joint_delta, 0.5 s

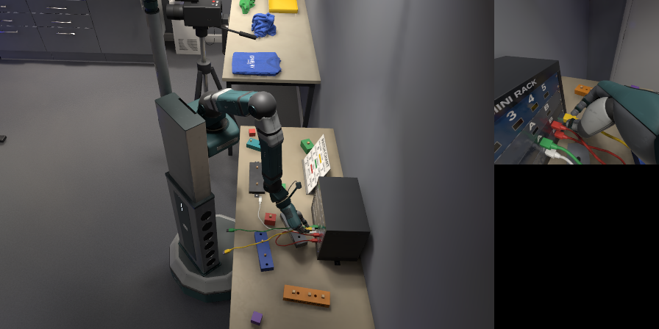R joints 87 54 118 -44 58, 127 -560 141, 53 -40 -75, -63 -77 -3, 1, tips 16 35 123, 16 57 125, 7 45 63. Torso joints 836. Base. Camera -614 -1062 1423, 44 53 -73, 78 -62 2

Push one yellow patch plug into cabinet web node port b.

R495506493496509499t503528487i506471485m500500500 B500500500
